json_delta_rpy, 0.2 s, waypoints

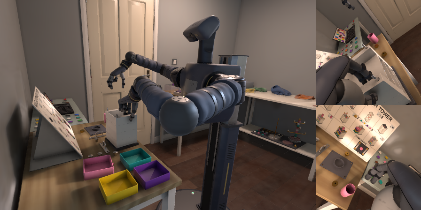R 438 -413 245, 0 0 -100, 96 28 0, 63, tips 15 8 124, 24 86 125, 6 86 125, -10 40 66, -21 39 60. L 410 -39 156, 8 -14 -99, -34 93 -16, 17, tips 15 -30 124, 24 -61 126, 6 -61 126, -10 -43 56, -22 -42 51. Base. Camera 517 762 437, -29 -92 -26, -96 29 3

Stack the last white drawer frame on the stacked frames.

{"right": {"position": {"x": 24.9, "y": 23.9, "z": -31.2}, "rotation": {"roll": 0.0, "pitch": 0.0, "yaw": 9.0}, "grip": 0.66, "thumb": {"thumb_x": 0.1, "thumb_y": -0.5, "thumb_z": 0.0}, "index": {"index_x": 0.0, "index_y": 0.3, "index_z": 0.0}, "middle": {"middle_x": 0.0, "middle_y": 0.3, "middle_z": 0.0}, "ring": {"ring_x": 0.0, "ring_y": 0.0, "ring_z": -0.2}, "little": {"little_x": 0.3, "little_y": 0.0, "little_z": 0.1}}, "left": {"position": {"x": 0.1, "y": -0.1, "z": 0.9}, "grip": 0.24, "thumb": {"thumb_x": 0.0, "thumb_y": 4.0, "thumb_z": 0.0}, "index": {"index_x": 0.0, "index_y": -4.0, "index_z": 0.0}, "middle": {"middle_x": 0.0, "middle_y": -4.0, "middle_z": 0.0}, "ring": {"ring_x": -0.1, "ring_y": -0.3, "ring_z": -0.2}, "little": {"little_x": 0.4, "little_y": 0.0, "little_z": 0.0}}, "base": {"forward": 0.1, "left": 0.0, "turn_left": 0.0}}
